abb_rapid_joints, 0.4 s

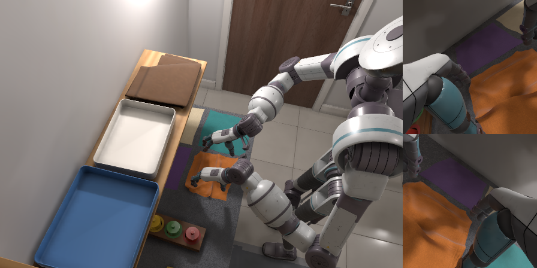R joints 36 36 -68 121 5 -84 71, 495 -33 79, 2 0 -100, 100 1 2, 114, tips 21 -9 153, 30 125 155, 6 126 155. L joints 3 23 -19 124 4 -77 27, 498 162 81, 2 0 -100, -100 2 -2, 107, tips 21 6 154, 30 -122 155, 6 -121 155. Torso joints 569. Base. Camera 420 898 1522, 10 -57 -82, -97 -23 4
T_ROB_R: MoveAbsJ [36.4,36.4,-67.8,121.0,5.4,-83.6,71.2], vmax, fine, tool0;
T_ROB_R: g_MoveTo 113.8;
T_ROB_R: Set_thumb [21.4,-8.8,153.3];
T_ROB_R: Set_index [30.0,125.2,154.7];
T_ROB_R: Set_middle [5.5,125.6,154.6];
T_ROB_L: MoveAbsJ [2.6,22.8,-19.1,124.3,3.7,-77.4,27.5], vmax, fine, tool0;
T_ROB_L: g_MoveTo 107.4;
T_ROB_L: Set_thumb [21.4,6.1,153.7];
T_ROB_L: Set_index [30.1,-121.8,154.8];
T_ROB_L: Set_middle [5.7,-121.5,154.9];
Set_torso [569.2];
Set_base [0.0,0.0,0.0];

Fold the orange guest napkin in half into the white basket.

T_ROB_R: MoveAbsJ [35.7,36.3,-68.0,120.6,4.6,-83.2,71.5], vmax, fine, tool0;
T_ROB_R: g_MoveTo 86.6;
T_ROB_R: Set_thumb [21.5,6.0,153.4];
T_ROB_R: Set_index [29.9,109.6,154.8];
T_ROB_R: Set_middle [5.6,110.1,154.6];
T_ROB_L: MoveAbsJ [2.5,22.9,-19.3,123.4,3.8,-76.3,27.2], vmax, fine, tool0;
T_ROB_L: g_MoveTo 82.1;
T_ROB_L: Set_thumb [21.6,-6.3,153.9];
T_ROB_L: Set_index [30.0,-106.8,154.8];
T_ROB_L: Set_middle [5.8,-106.6,154.9];
Set_base [0.0,-0.1,0.0];
